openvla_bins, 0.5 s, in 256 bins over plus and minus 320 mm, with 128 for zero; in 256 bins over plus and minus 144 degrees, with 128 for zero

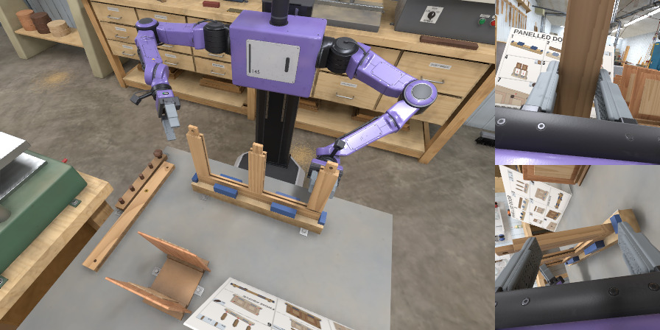R -243 -111 800, 31 93 -18, -37 29 88, 94. L 204 67 677, -35 46 -82, -93 -28 24, 45. Base. Camera 752, -1 -63 -78

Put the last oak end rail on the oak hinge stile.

128 128 128 128 128 128 255 128 129 129 128 128 128 94 128 128 128
